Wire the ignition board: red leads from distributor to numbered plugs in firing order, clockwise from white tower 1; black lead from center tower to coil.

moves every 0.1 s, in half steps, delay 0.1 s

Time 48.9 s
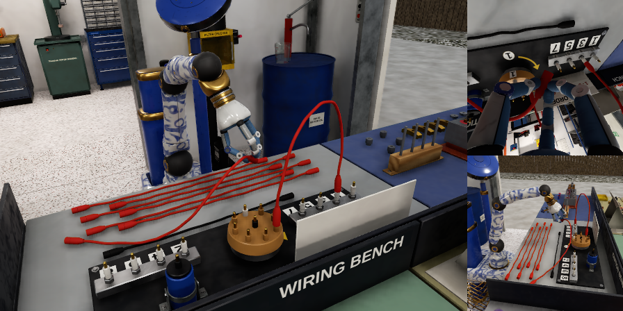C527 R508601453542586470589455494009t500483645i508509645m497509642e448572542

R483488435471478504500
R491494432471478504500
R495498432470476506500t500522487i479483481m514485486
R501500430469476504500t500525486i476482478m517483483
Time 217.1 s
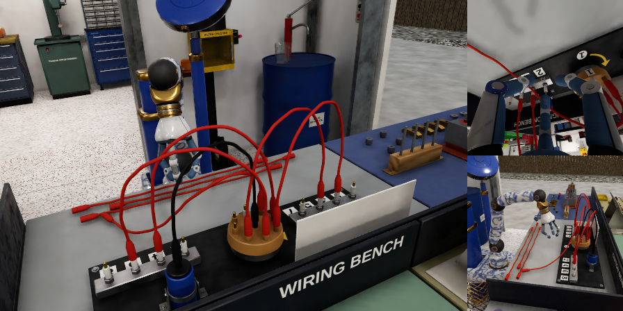C527 R463608444510595469586476455038t500473646i523514646m477514646e445572541

R500500500500500500500
hold
R491502499502508499500
R477506497508522499500
R466508497513532499500
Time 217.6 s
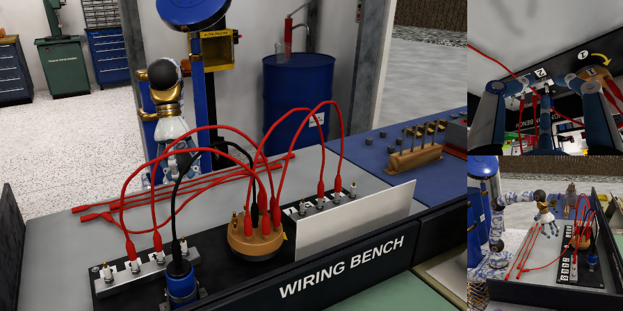C527 R462608444510595469585476453038t500473646i523514646m477514646e445572540

R462508497513536501500e516506476
R460508498513536501500
R462508499512536502500
R460508498512536502500
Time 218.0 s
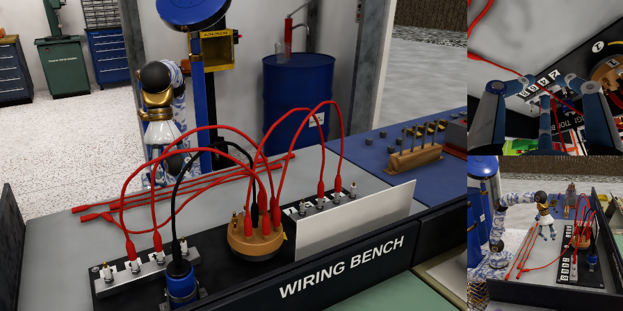C527 R454610444503597477571481432038t500473646i523514646m477514646e448573536

R461508499510536502500
R462510497510536504500
R462508497510536504500
R462508497510536504500
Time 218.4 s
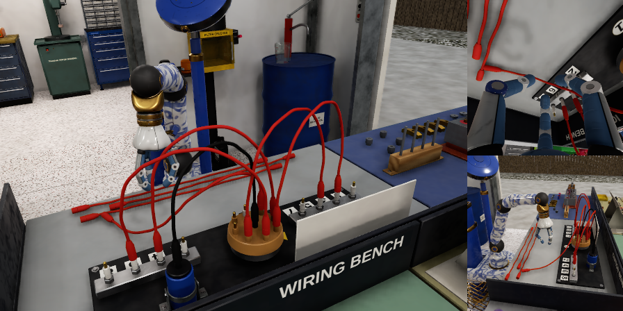C527 R446611444496599484550488414038t500473646i523514646m477514646e449574531

R461508499509536505500
R461508499508536508500
R462510497508536508500
R462508497506538508500
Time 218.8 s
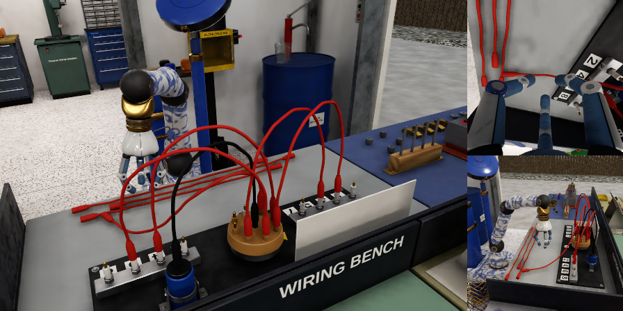C527 R437613443490599493526496403038t500473646i523514646m477514646e451576525

R460510498506538508500
R462510499507536510500
R462512499507536510500
R463512500505536511500
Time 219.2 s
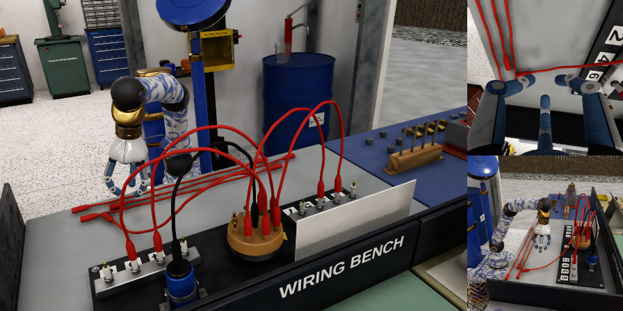C527 R429615443483598502499501400038t500473646i523514646m477514646e452579518

R463514500503536512500
R463516500503534512500
R464520502503534512500
R467522503502536514500
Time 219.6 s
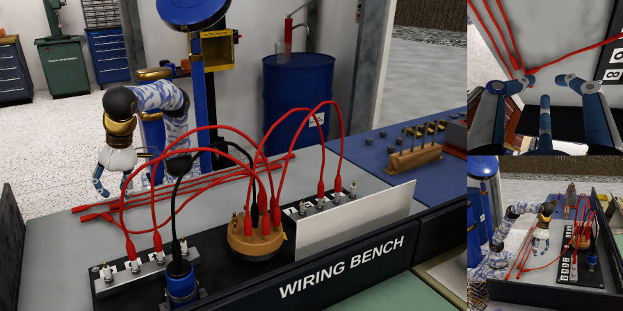C527 R421618443476597510473503404038t500473646i523514646m477514646e452582513

R472524505500536515500
R476528506500534515500
R480532509500534515500
R484536509500530515500
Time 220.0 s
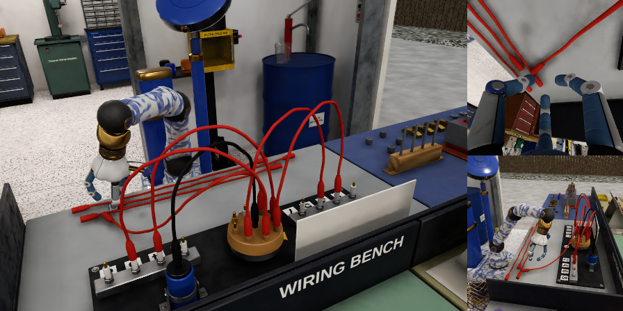C527 R414623445470594518449500414038t500473646i523514646m477514646e453584510

R487536510501524513500
R488534512501516508500e516504497
R489530509
R492520508
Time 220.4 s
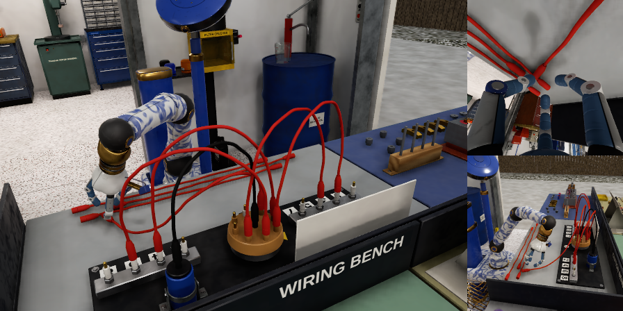C527 R411631447466591524434495425038t500473646i523514646m477514646e456585509

hold
hold
hold
R495510504500502500500
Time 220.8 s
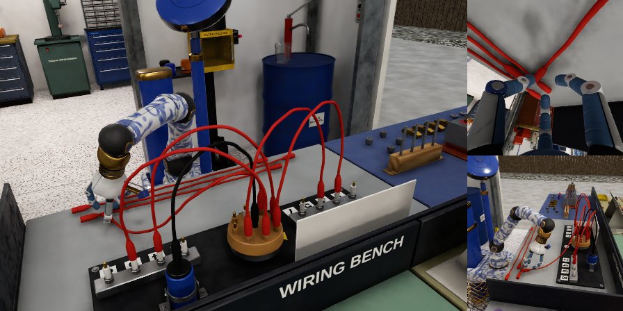C527 R410634448466591524434495425038t500473646i523514646m477514646e457585510

R489524511
R486532513500502500500
R488534512501502502500
R491528508
